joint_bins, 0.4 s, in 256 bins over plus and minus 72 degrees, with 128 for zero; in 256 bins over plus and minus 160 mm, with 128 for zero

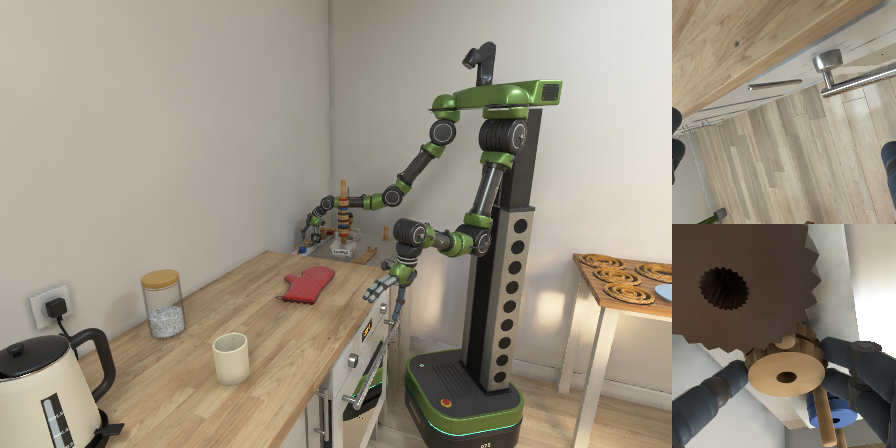R joints 26 29 58 1 -42 -147, 700 -459 888, 31 26 -91, -64 77 0, 44, tips 0 -31 145, 12 31 146, -12 31 146. L joints 26 14 99 0 -110 0, 583 464 982, 61 29 -74, -66 -32 -68, 126, tips 0 75 145, 12 -74 147, -12 -74 147. Torso joints 713. Base. Camera 894 1369 1513, -18 -94 -28, -98 19 -1

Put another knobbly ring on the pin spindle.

131 123 159 129 102 127 59 128 128 128 128 128 128 128 128 128 128 128 128 128 128 128 255 128 128 128 128 128 128 128 128 128 128 128 128 128
